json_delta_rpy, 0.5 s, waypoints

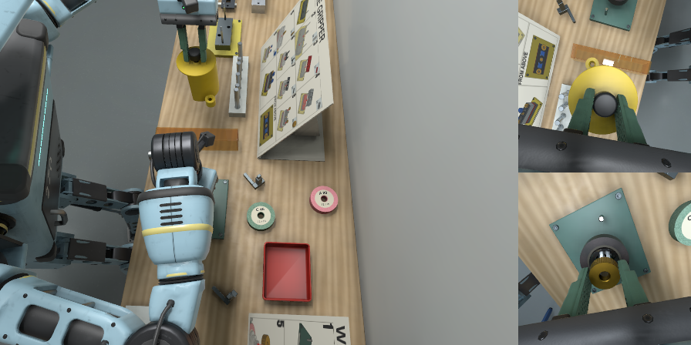R 399 -114 97, 0 -1 -100, 91 -41 0, 35. L 449 159 254, -7 -34 -94, -98 20 0, 27. Camera 480 -383 777, 10 40 -91, 98 -18 3

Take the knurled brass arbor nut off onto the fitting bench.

{"right": {"position": {"x": 0.0, "y": 0.0, "z": 1.9}, "rotation": {"roll": 0.3, "pitch": 0.6, "yaw": 60.7}, "grip": 0.00}, "left": {"position": {"x": 0.3, "y": 0.0, "z": 0.8}, "rotation": {"roll": -0.1, "pitch": -0.2, "yaw": -0.5}, "grip": 0.00}}
